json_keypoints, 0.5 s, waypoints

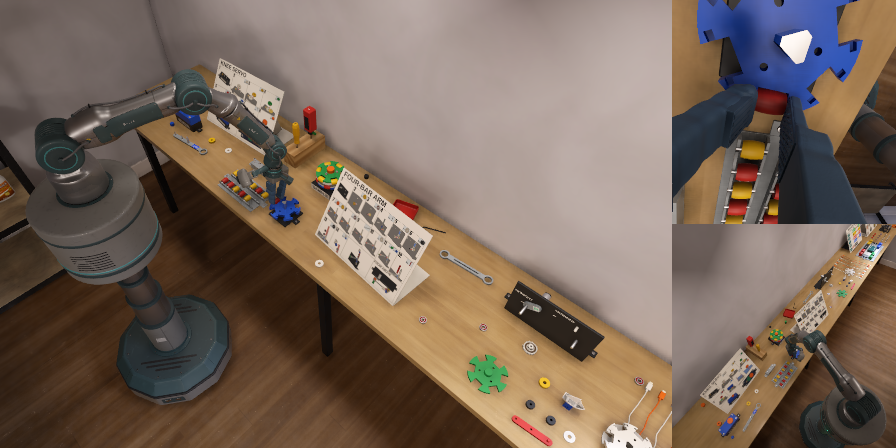R 164 -580 874, -10 14 -99, -58 80 17, 25. Base. Camera -1134 -637 2235, 64 -10 -77, -16 -99 -1
{"arm": {"points": [176.5, -596.8, 991.8, 177.6, -598.2, 869.7, 151.4, -562.3, 877.4]}, "base": [0.0, 0.0, 0.000]}

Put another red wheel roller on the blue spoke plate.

{"arm": {"points": [186.1, -590.4, 1016.9, 188.7, -593.7, 894.3, 159.4, -553.6, 903.0]}, "base": [0.1, 0.1, 0.000]}
